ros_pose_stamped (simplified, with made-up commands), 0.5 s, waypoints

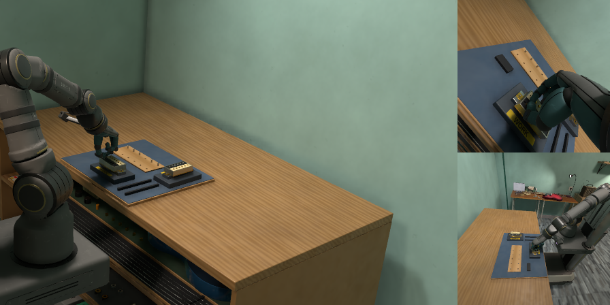R 387 249 56, 0 0 -100, 99 17 0, 0, tips 15 32 90, 16 45 92, 5 37 57. Base. Camera -618 -1243 843, 65 66 -38, 73 -67 10
pose: {position: {x: 0.3866, y: 0.2488, z: 0.0557}, orientation: {x: 0.644, y: 0.765, z: 0.000, w: 0.001}}
gripper: {position: 0.0000}
thumb: {thumb_x: 0.0146, thumb_y: 0.0321, thumb_z: 0.0901}
index: {index_x: 0.0159, index_y: 0.0449, index_z: 0.0921}
middle: {middle_x: 0.0053, middle_y: 0.0368, middle_z: 0.0571}
base: {forward: 0.0000, left: 0.0000, turn_left: 0.000}

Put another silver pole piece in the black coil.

pose: {position: {x: 0.4575, y: 0.2399, z: 0.0627}, orientation: {x: 0.644, y: 0.765, z: 0.000, w: 0.001}}
gripper: {position: 0.0017}
thumb: {thumb_x: 0.0147, thumb_y: 0.0296, thumb_z: 0.0902}
index: {index_x: 0.0149, index_y: 0.0502, index_z: 0.0920}
middle: {middle_x: 0.0053, middle_y: 0.0372, middle_z: 0.0605}
base: {forward: 0.0000, left: -0.0001, turn_left: 0.000}
